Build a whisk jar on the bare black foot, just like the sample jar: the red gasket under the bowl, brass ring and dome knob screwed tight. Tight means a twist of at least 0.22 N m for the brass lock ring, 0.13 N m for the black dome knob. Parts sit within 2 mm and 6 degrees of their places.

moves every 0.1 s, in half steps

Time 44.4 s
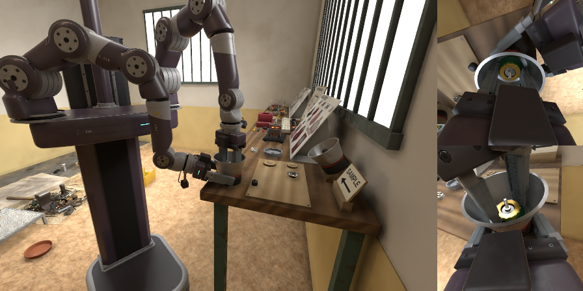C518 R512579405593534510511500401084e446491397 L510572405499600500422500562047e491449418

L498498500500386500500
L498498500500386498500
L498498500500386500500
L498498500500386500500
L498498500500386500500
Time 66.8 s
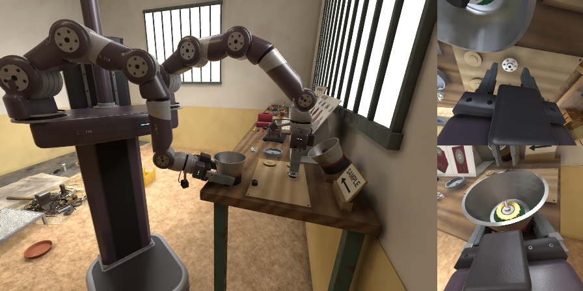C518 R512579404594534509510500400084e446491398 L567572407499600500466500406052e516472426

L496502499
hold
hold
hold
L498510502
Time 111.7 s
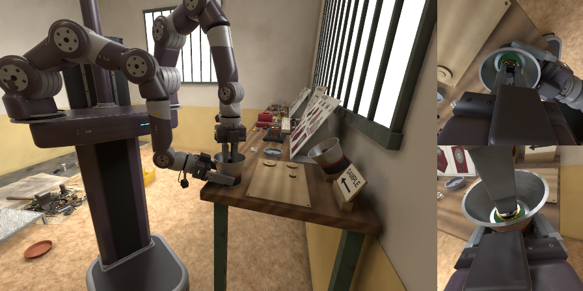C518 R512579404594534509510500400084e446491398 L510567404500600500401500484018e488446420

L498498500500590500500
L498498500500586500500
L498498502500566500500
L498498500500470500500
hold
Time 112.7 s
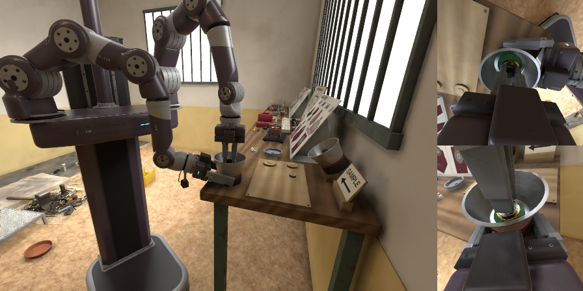C518 R512579404594534508509500400084e446491398 L510567404500600500402500517018e488446420

L498498502500560500500
L498498502500568500500
L498498500500568500500
L498498500500568500500
L496498499500556500500
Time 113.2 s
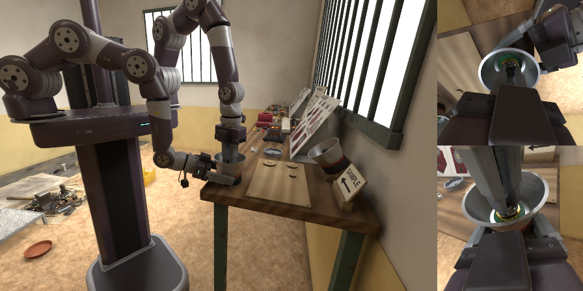C518 R512579404594534508509500400084e446491398 L510567404499600500428499569018e488446420

hold
hold
L498498500500502500500
hold
hold
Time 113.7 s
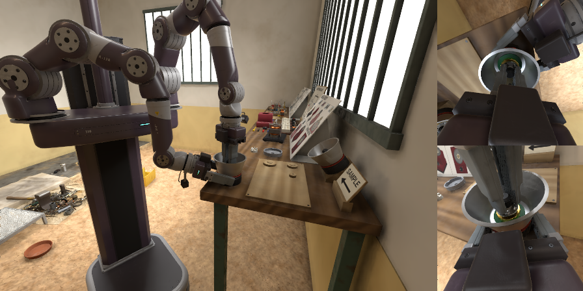C518 R512579404594534508509500400084e446491398 L510567404499600500433499574018e488446420

R496498499500498500514 L498498500500500500516
hold
hold
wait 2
L498496502
R484492499 L498484502
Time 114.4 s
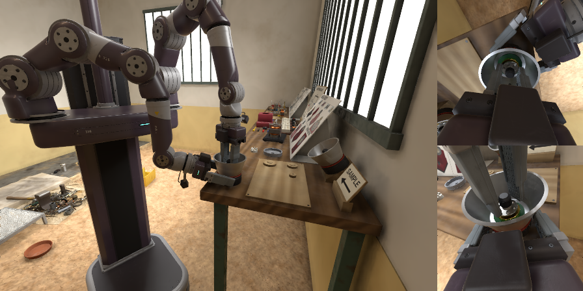C518 R511579404593534509510500400094e446491398 L510567404499600500433499574034e488446420

R460484496 L498462500
R438476494 L493440497
R426474492 L483426491
R428474492 L477428483
R438476494 L473446481500500500500
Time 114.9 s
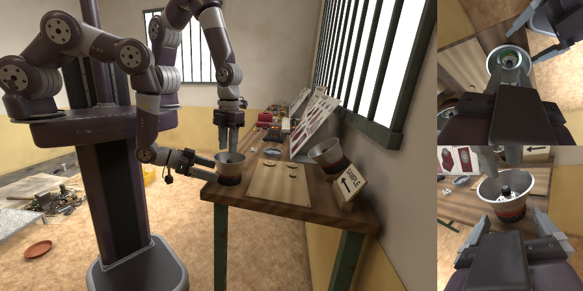C518 R497574403593535509510500400094e443485397 L507553402500600500433500574034e479436425

R456484496 L479468484
R480492498 L489486492
hold
R498498500 L498498500
hold
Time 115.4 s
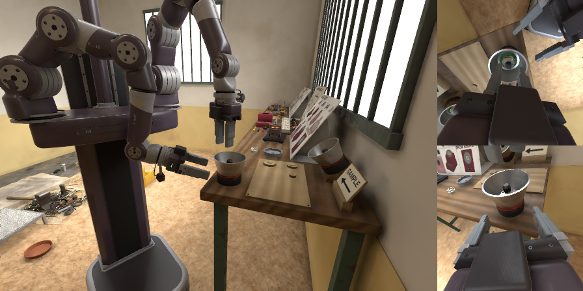C518 R492572402593534509510500400094e441483397 L505549400500600500433500574034e475434426

hold
R498498500
hold
hold
hold
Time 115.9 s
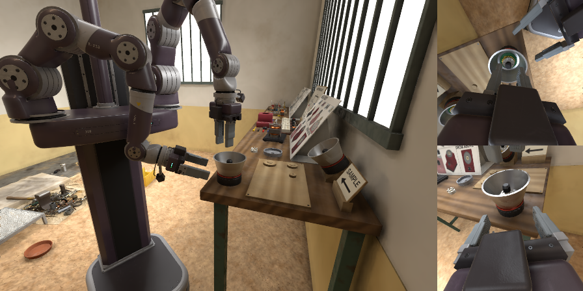C518 R492572402593534509510499400094e441483397 L505549400500600500433500574034e475434426

hold
hold
hold
hold
hold
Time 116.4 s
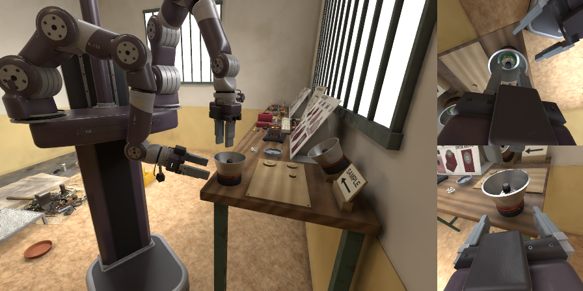C518 R492572402593534509510499400094e441483397 L505549400500600500433500574034e475434426

done
